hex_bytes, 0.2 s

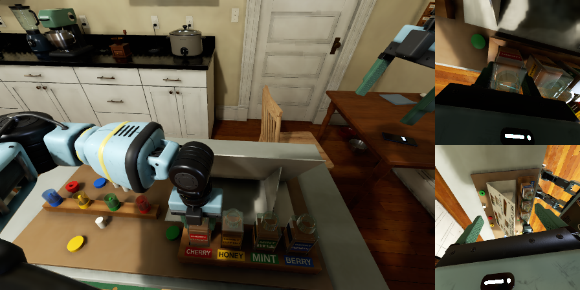R 328 166 331, -25 97 -3, 8 -1 -100, 110. L -45 454 230, 0 100 -1, 100 0 -8, 54. Base. Head 15 40. Camera 582, 0 64 77, 100 0 0

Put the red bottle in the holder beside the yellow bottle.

800800800800800800000805800805800800800691800800800800800
